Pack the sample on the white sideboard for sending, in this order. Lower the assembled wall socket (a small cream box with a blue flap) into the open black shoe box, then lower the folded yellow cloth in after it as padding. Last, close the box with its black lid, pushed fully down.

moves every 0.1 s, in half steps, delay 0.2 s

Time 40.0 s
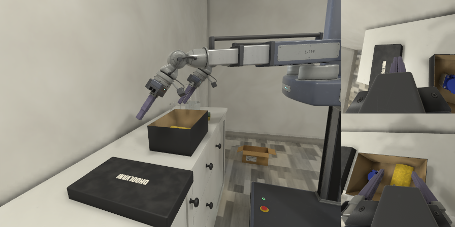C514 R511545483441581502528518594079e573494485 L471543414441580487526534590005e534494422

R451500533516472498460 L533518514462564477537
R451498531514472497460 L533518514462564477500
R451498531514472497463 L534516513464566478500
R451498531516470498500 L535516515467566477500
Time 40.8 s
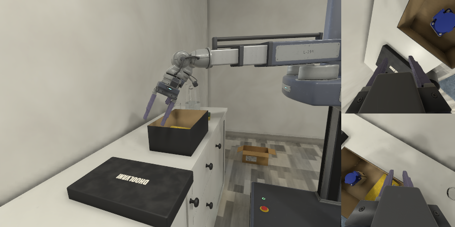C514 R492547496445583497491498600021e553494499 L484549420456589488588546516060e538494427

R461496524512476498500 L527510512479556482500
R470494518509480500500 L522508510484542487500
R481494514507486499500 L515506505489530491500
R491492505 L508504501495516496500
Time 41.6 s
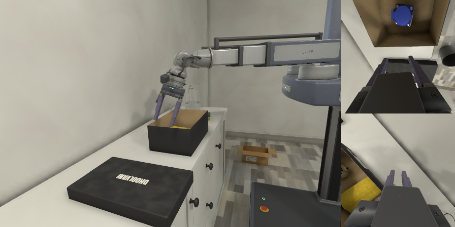C514 R480548504447585493467487593020e540494507 L491552425465593489586527456060e540494431

R500492496
R500502496e486510527 L501512498e486510527
R502518496e486526527 L500528496e484526526
R502534496e485542529 L500546496e484542526
R501540498e487550529 L502550496e486550527
R499536497e485544529 L501546498e486544527
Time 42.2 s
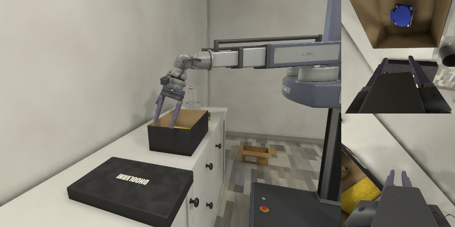C514 R480551504447585493467487593020e540496507 L491555425465593489586527456060e540496431

R501518498e485526529 L501528498e486526527
hold
hold
hold
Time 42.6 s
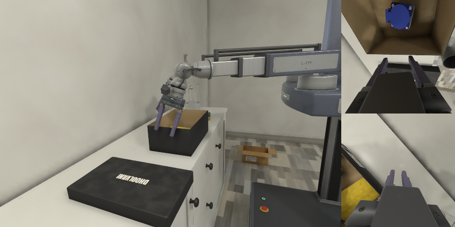C514 R480558504447585493467487593020e540504507 L491562425465593489586527456060e540504431

hold
L501502498
L507502509
L512502523
L519502537
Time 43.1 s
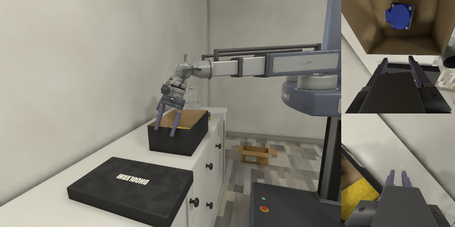C514 R480558504447585493467487593020e540504507 L491562425465593489586527456060e540504431

L520502544
L524502550
L523502552
L524500550
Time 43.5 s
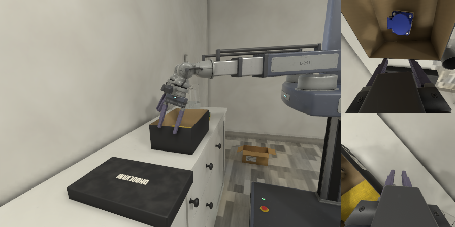C514 R480558504447585493467487593020e540504507 L495562434465593489586527456060e544504439

L523500547
L521500542
L515500531
L509500515
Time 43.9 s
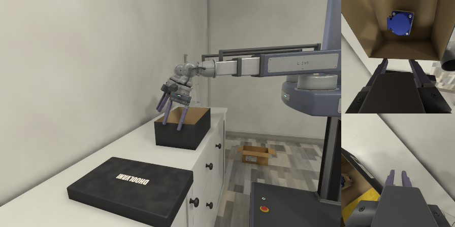C514 R480558504447585493467487593020e540504507 L500562444465593489586527456060e548504447

L502500501
L497500488
L492500479
L494500480
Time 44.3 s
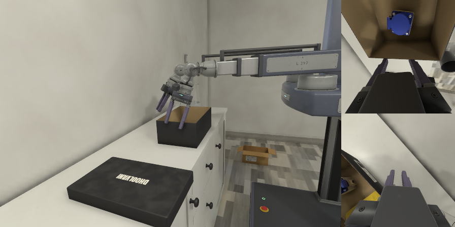C514 R480558504447585493467487593020e540504507 L501562446465593489586527456060e549504448

hold
L500500496
hold
hold
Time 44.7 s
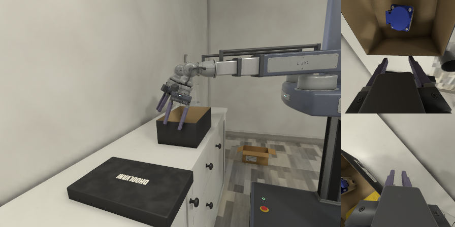C514 R480558504447585493467487593020e540504507 L499562443465593489586527456060e548504446

R498490505 L483500473500498500507
R495488515501502503500 L464500447
R492488529500504504500 L441500415498496499500
R491486535500506504500 L430500400498494499500
R491486540500506504500 L424500390496494498500
R492486538500506504500 L423500392496496498500
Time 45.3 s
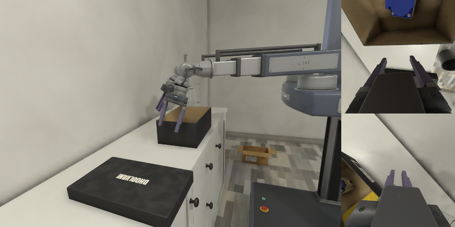C514 R479557508446584494469486594020e540504511 L492562433466593488587526458067e538504436

R491484540500506504500 L423500392
R491484542500506504500 L425500393496498500500
R491484542500506504500 L423500392
R491484540500506504500 L422500394496498500500
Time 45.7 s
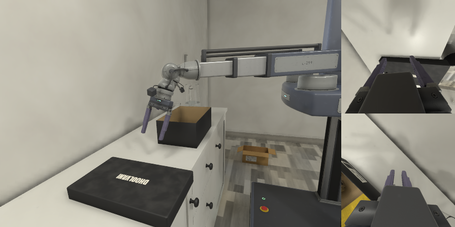C514 R477556517443582496473486595020e540504517 L477562412467593485588525459067e522504420

R491484542500506504500 L421502391
R491482540500506504500 L420502393496500498500
R491482540500506504500 L422502394496502498500
R491482542500506504500 L420502393496502498500
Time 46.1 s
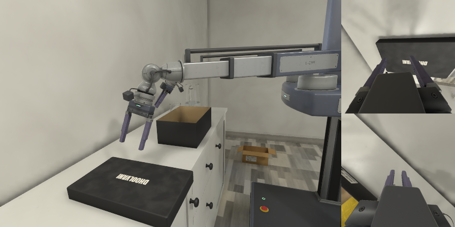C514 R476555524441581498476485596020e539504521 L463562395467593483588524460067e510504407

R491482542500506504500 L421504396
R491482542500506504500 L421504396498502499500
R494482539500506504500 L427504407496504498500
R495482533500506504500 L437504418
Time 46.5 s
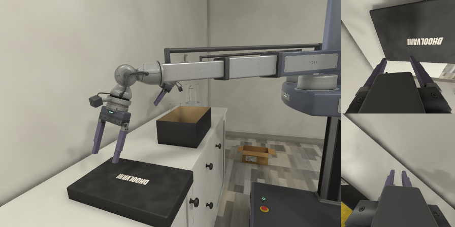C514 R474554532438579500481485597020e539504527 L448561374469593482588521458067e493504390

R496482524 L452504435497502501500
R497484516501504503500 L466504453499502502500
R499486508 L483504473
hold
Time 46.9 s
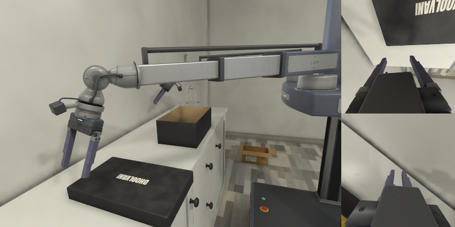C514 R472553539436577502484484598020e539504532 L435561358469593481588520456067e479504376

hold
hold
hold
hold
